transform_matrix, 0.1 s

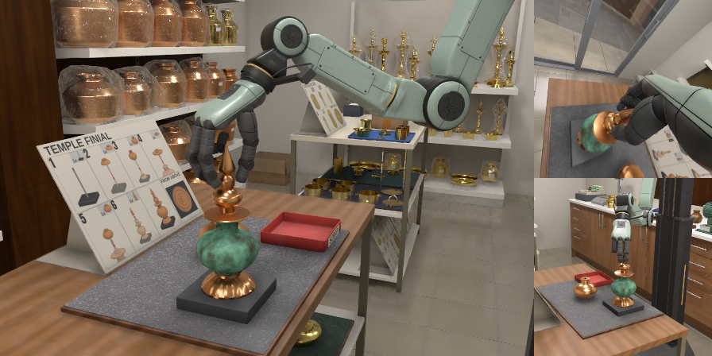R 539 365 251, 0 1 -100, 69 72 0, 34, tips 20 29 149, 31 82 150, 8 82 150, -13 48 79. Camera 204 1152 476, 30 -92 -26, -95 -32 1
matrix: -0.723 0.690 -0.005 0.539 0.690 0.723 0.006 0.365 0.008 0.001 -1.000 0.251; gripper: 0.034; thumb: 0.020 0.029 0.149; index: 0.031 0.082 0.150; middle: 0.008 0.082 0.150; ring: -0.013 0.048 0.079

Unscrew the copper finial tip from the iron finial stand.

matrix: -0.490 0.872 0.007 0.540 0.872 0.490 0.000 0.365 -0.003 0.006 -1.000 0.250; gripper: 0.033
